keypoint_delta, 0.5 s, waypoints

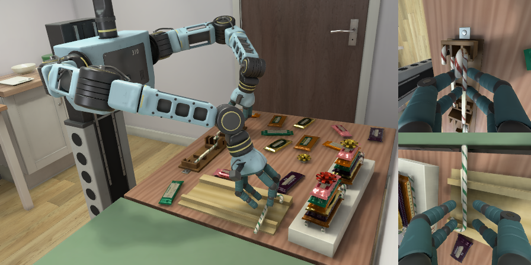R 119 498 682, 34 93 -16, -84 38 39, 25, tips 19 -21 131, 19 20 131, -19 21 131, -19 -21 131. L 99 485 1165, -29 94 18, 80 34 -49, 4, tips 19 10 130, 19 -9 130, -19 -10 131, -19 10 131. Base. Camera 544, -3 41 91, 100 8 0

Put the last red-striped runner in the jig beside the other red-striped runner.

R500500500504498499497502502t500500500i500500500m500501500r500500500 L496523504503500498510504494t500494498i500512495m500514494r500486494
